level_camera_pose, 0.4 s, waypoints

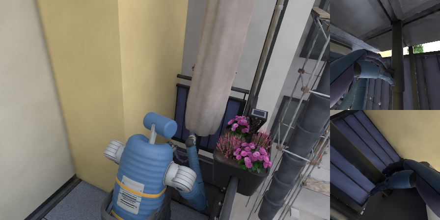R 403 1192 1605, 83 -3 56, -56 5 83, 42, tips 24 11 146, 26 68 143, 6 68 143, -10 69 137. L 328 1562 1641, 93 -17 -32, 7 -77 63, 36, tips 11 -17 144, 23 -67 141, 5 -67 142, -10 -67 138. Camera 1863, 3 52 85, 100 -6 0
R601798651583497556444505583042t500500500i500500500m500500500r500500500 L582890660593483468507423563036t500500500i500500500m500500500r500500500

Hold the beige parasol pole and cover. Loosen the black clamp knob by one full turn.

R601803651583499555445501583027t493535498i495478492m499487495r499495498 L582891659593484468508423563021t508457496i497516495m500508497
